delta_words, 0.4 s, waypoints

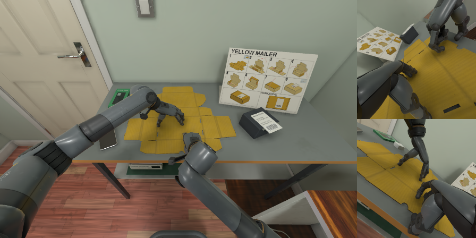R 42 548 333, -2 99 15, -5 -15 99, 24, tips 17 19 108, 26 74 109, 6 44 75, -13 40 67. L -40 540 477, 4 100 5, -99 4 -16, 96, tips 17 14 121, 29 -106 123, 6 -108 124, -18 -107 121. Base. Head 0 47. Camera 556, 0 73 68, 100 0 0

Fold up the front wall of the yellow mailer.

R right 1 down 3 away 5 tipaway 0 open 1t500500500i500500500m500500500r500500500 L left 3 down 24 near 6 tipnear 2 tipleft 2 close 7t506495501i500500500m500517504 B500500500
